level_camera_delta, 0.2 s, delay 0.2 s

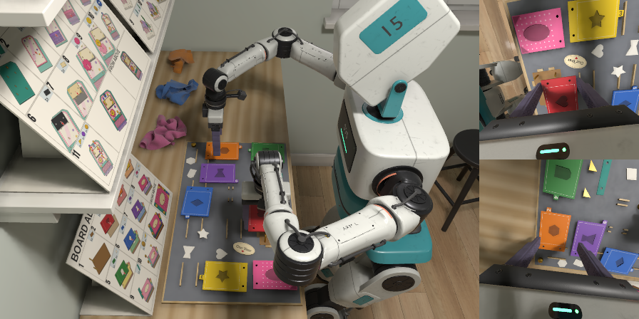R -71 981 1061, 0 100 0, -1 0 -100, 96. L 76 992 716, 0 100 0, -100 0 1, 87. Base. Camera 1863, 0 71 70, 100 -1 0

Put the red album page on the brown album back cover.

R500500500 L512502495500500500489 B500500500
